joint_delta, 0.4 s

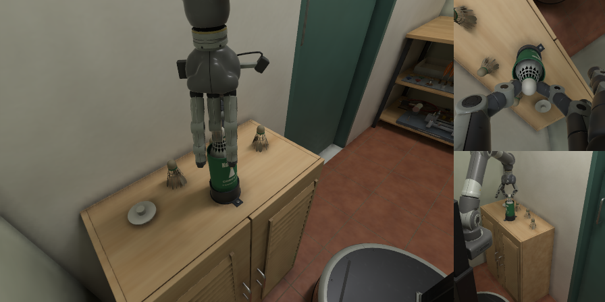R joints -19 31 -2 88 -18 71 -123, 629 180 221, 0 0 -100, -50 87 0, 20, tips 0 -23 175, 30 98 176, 0 20 178, -30 98 175. Torso joints 764. Camera 375 523 515, 43 -63 -65, -85 -53 -6

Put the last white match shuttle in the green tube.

R492529488524531435514485t500509497i500500500m500486495r500500500
